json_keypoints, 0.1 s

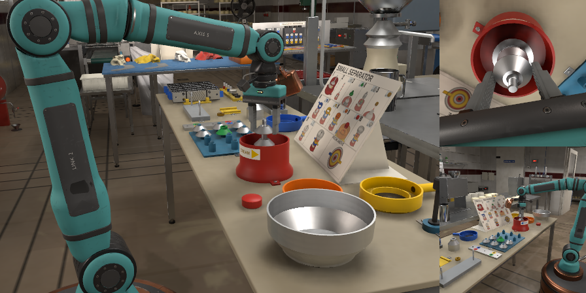R 528 -75 124, 0 0 -100, -40 92 0, 57. Camera -234 -986 445, 53 79 -30, 83 -56 -3
{"arm": {"points": [527.1, -75.3, 243.6, 543.0, -110.7, 123.7, 512.4, -40.0, 123.5]}}

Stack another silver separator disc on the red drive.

{"arm": {"points": [527.0, -75.5, 214.4, 542.1, -108.9, 94.6, 513.3, -42.6, 94.3]}}
